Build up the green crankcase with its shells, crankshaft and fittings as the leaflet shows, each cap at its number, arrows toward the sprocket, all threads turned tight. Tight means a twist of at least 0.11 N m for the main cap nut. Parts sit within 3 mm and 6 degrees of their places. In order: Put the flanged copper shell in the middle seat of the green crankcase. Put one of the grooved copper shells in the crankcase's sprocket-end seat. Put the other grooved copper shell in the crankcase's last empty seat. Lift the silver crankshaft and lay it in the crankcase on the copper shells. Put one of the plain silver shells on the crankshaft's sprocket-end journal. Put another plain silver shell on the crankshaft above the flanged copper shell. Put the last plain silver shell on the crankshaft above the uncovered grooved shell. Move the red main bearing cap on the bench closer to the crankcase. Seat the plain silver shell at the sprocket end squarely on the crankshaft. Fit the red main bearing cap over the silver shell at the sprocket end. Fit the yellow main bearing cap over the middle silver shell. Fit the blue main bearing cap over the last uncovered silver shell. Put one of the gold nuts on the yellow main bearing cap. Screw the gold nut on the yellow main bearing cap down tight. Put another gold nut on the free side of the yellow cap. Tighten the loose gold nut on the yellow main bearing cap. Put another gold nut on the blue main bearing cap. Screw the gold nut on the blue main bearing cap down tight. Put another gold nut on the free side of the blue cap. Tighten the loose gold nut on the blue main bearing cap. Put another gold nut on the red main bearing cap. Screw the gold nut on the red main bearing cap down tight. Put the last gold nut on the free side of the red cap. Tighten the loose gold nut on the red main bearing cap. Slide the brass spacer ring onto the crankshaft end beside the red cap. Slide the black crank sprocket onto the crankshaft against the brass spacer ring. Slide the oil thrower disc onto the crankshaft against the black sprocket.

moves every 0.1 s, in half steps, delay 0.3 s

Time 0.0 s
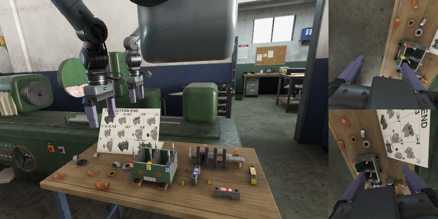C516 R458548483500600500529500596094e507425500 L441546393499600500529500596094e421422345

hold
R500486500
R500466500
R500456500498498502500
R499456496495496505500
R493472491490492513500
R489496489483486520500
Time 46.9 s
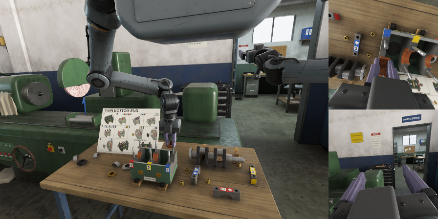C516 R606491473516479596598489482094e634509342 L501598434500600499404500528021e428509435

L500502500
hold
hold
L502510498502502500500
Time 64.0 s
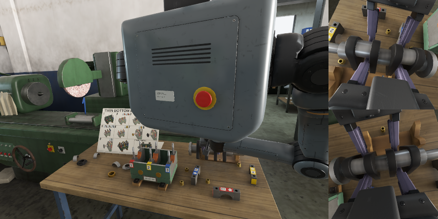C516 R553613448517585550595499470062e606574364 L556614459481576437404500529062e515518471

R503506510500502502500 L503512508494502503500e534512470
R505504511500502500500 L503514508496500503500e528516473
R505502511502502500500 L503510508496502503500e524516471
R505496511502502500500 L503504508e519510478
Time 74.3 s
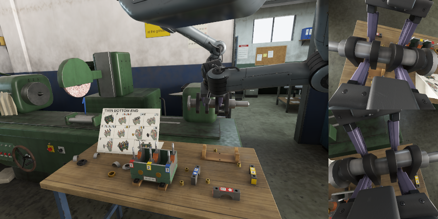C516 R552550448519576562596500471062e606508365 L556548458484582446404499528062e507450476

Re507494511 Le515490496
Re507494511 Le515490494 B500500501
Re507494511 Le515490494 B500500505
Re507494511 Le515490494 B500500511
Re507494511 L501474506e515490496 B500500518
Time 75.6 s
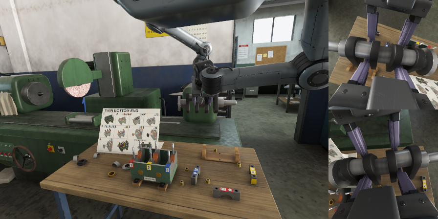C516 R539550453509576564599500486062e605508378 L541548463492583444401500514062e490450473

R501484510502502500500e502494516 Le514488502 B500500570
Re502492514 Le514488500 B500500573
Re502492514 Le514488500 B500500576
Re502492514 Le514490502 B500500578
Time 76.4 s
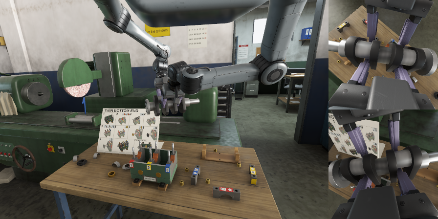C516 R499550454482577562596500528062e590508412 L497548465515582446404500472062e446450453

Re497490520 Le513490506 B501500583
Re495490520 Le513490508 B501500581
Re493490519 Le513488508 B500500579
Re493490519 Le513488510 B500500577
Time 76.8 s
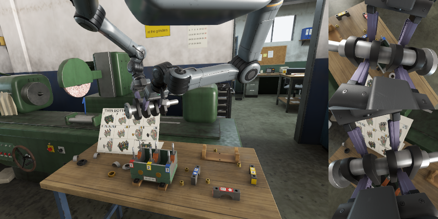C516 R474550446466577554584500554062e570508432 L468548455530583452416500446062e421450426

Re491490519 Le513490510 B500500574
Re491490519 Le511490509 B500500571
Re489490519 Le511488511 B500500567
R495486507e488490517 Le511490511 B500500563
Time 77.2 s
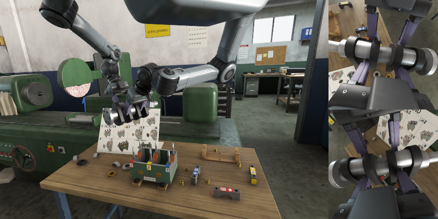C516 R456550434455577545571500570062e556508441 L449548442540583460429500430062e411450408

Re488490517 Le511490511 B500500558
Re486490514 Le508490513 B500500552
Re486490514 Le508490513 B500500547
Re486490512 Le508488513 B500500541
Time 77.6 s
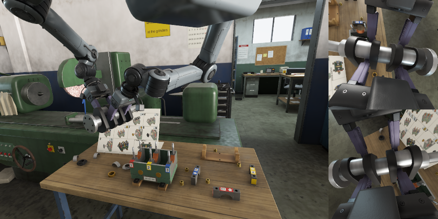C516 R442550420447577535555500584062e538508447 L433548426547583469445500416062e403450384

Re486490512 Le508488513 B500500535
Re482490512 Le506488513 B500500528
Re484492512 Le506488513 B500500521
Re487492510 Le506490513 B500500514
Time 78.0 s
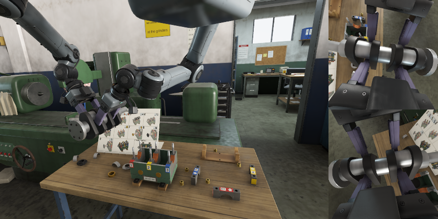C516 R434550407442577526540500591062e523508450 L424548412552583477460500409062e401450364

Re487492510 Le506490513 B500500508
Re487492510 Le506490513
Re487492510 Le506490513
Re487492510 Le506490513
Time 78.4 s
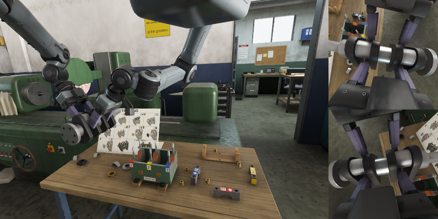C516 R431550402440577523535500594062e519508450 L421548407553583480465500406062e401450359

Re487492510 Le506490513
Re487492508 Le506490513
Re487492508 Le504490513
Re487492508 Le504490513
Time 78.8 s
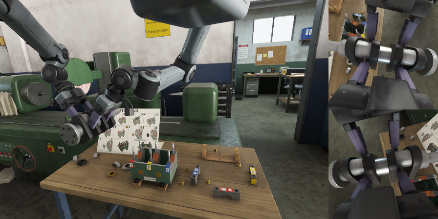C516 R431550402440577522535500594062e518508450 L421548406553582480465500406062e401450359

Re487492508 Le504490513
Re487492508 Le504490513
Re487492508 Le504490513
R498490502500500500500 L492484503500500500500
hold
R500488502 L493482505
R503488508 L497482510
R510494513 L502488516
R518500518500500502500 L510496519500498500500
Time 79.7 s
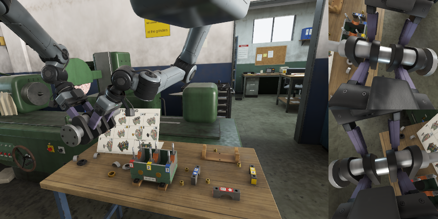C516 R432551402441577522534499594062e519509450 L422549406553583481465500406062e400451358

R521504521499498504500 L513500522
R525504523499496504500 L517500524498496500500
R527504526499496504500 L519500527498494500500
R527504526499494504500 L519500527500494500500
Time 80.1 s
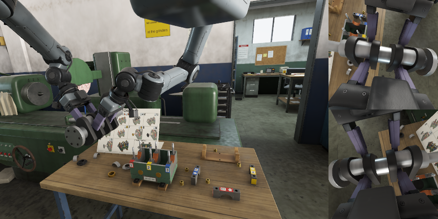C516 R435553404440577522534499594062e524509452 L425551408553583481466500406062e402453359

R527504528499492504500 L519500527500490500500
R529502528499490504500 L519498527500488500500
R528500530499488504500 L519498527500488500500
R528498530499486504500 L519498527500486498500
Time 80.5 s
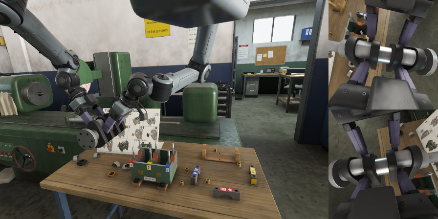C516 R442559409438577518528500596062e542510456 L432557413553583484472500404062e405458361

R528498530499484504500 L519496527500482498500
R530496530499482504500 L521496527500480498500
R532496530499480504500 L521496525500478498500
R530496530499478506500 L521496525502476500500
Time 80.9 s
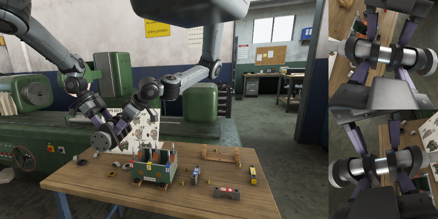C516 R449563415437577510517501599062e555505463 L439561417553584490483499401062e406463360

R530494530499476506500 L521496525502474500500
R530494530497472506500 L523496525502472498500
R530492532497470506500 L523494525502470498500
R530490532497468506500 L523492525502468498500
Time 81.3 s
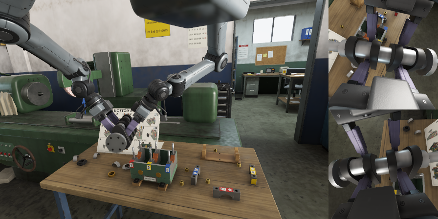C516 R456567420435576500501501600062e562498470 L445565421553585499499499400062e406468357

R530490530497466506500 L523492523504466499500
R530490532497462506500 L525492523504462501500
R530490530495460505500 L525492523504458501500
R530488532496456503500 L527492524504456499500
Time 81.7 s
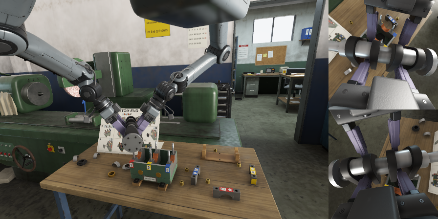C516 R464571427437576481473502596062e567486480 L454569425551585513526499404062e407477349

R530488532496454503500 L529492526506454501500
R530488532496450503500 L529492524506450501500
R528488530494448503500e473476523 L529492524506448501500e522538473
R527488528494450503500e463482521 L527490524506450503500e527536479
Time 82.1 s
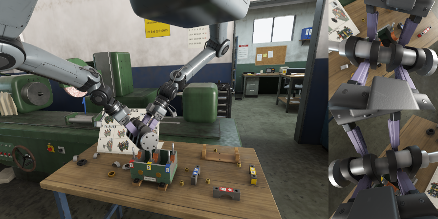C516 R471573433446575462444502583062e567479485 L463572428544585529556499417062e410486341

R521486523496456503500e464488515 L521488523506454503500e528532486
R518486518494460501500e462494511 L518488520506460501500e526528489
R514486514494466499500e462496509 L512490518506466501500e523524495
R511486511494472501500e467496508 L506490517506472503500e521520497
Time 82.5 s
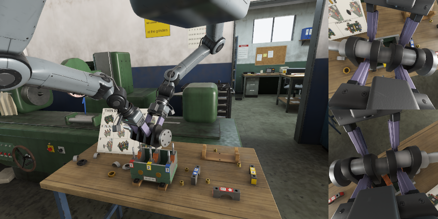C516 R477576439463574444417501556062e560476489 L472574431529585544583501444062e416495336

R509488507492480499500e473500505 L502492516504480503500e516512502
R507492505492486499500e478502501 L496496514506486503500e512508504
R504496503e482504500 L490500513e508506503
R502500500e484506498 L486504512e506504503
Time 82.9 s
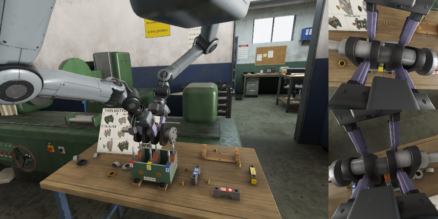C516 R480577442476575438407500537062e554477490 L476576432519585549593500463062e420499335

R502502500e484508496 L487506510e505506507
R504504501e484510496 L489506511e505504505
R504504501e482510496 L489508511e505506505
R504504501e482508496 L486506512e505506507
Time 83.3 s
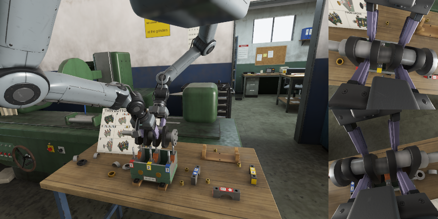C516 R480582442479575437405500533062e551479488 L477580433517585550594500467062e423501335

R502502500e482508496 L486506512e505506507
R502502502e482508496 L486506512e505506507
R504502501e482508496 L486504512e505506507
R504498501e486506498 L486500512e505504507
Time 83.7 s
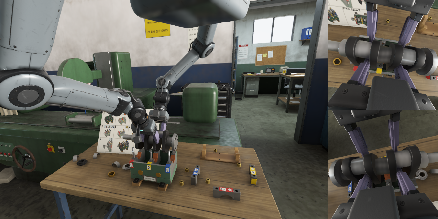C516 R481587442479574437405500533062e549481487 L477585433517585550594500467062e425502336

R504490501e488502498 L486494512e501504506
R504484501e490498503 Le501500504
Re493496505
hold
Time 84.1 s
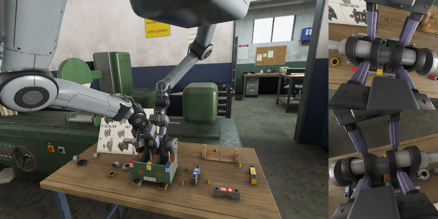C516 R480592442478574437406500533062e547484485 L477590433517585550594500467062e426503336

hold
R503482504492494499500 L486484516503492504500
R501482506490492499500 L485486520501492504500
R501484506490492499500 L485486522499492504500
R499484504490492501500 L483486520501492504500
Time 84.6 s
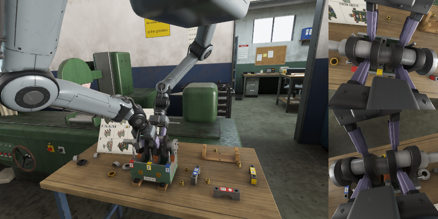C516 R480592442478574437406500533062e546484485 L477591433517585550594500467062e427503336

R500486502 L486488518501492504500
R502486502490494499500 L486488518501492504500
R502486502490494499500 L486488518
R502484500 L486488518
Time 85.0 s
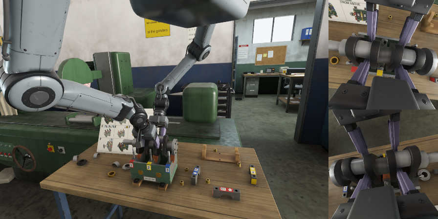C516 R480594444480573434405500530062e543485484 L477592434515586548595500470062e429504338

R502482498
hold
hold
hold
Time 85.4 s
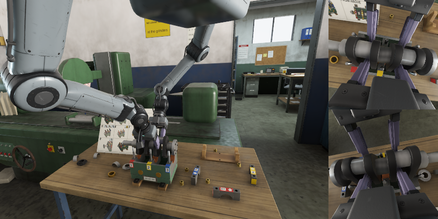C516 R480595444480572433404500529062e542486484 L477593434514587548596500471062e429504339

R504482499494496499500 L486486514
R504486499496494497500 L488490515508494503500
R504490497 L488494515
R504490497 L486494514
R504490499492496499500 L486492514
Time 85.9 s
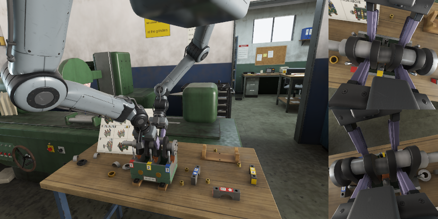C516 R480595444480572434404500529062e542486484 L477594434514586548596501471062e429504339

R504490499 L486492516
R504490499 L486494516
R504490499 L486494516
R504492499 L484494514
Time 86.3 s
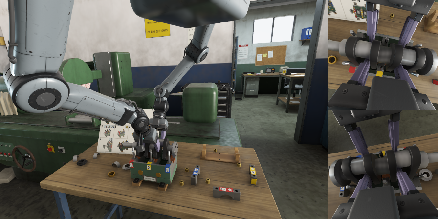C516 R480598444481573434404500529062e540487483 L477596434514586549596501471062e431505339

R504494499 L484496514
R504496499 L484500516e504504513
R504500499 L484502516e506504513
R504502499 L484504514e509504511
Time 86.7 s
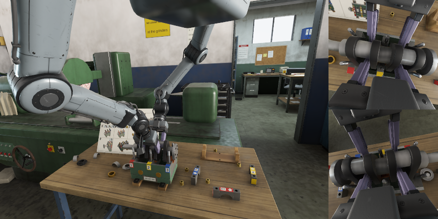C516 R480600444481573434404500529062e539489482 L477599434514586549596500471062e432505339

R504502499 L484504514e511506511
R504500499 L484504514e511506511
R504500499 L484502516e509506511
R504496499 L484498516e507506511
